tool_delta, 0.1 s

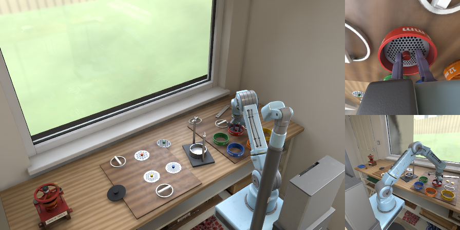R 409 1204 1607, -1 100 -1, 90 0 -44, 25. Base. Camera 1241, 0 56 83, 100 1 0

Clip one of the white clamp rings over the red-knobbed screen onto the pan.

R500499498
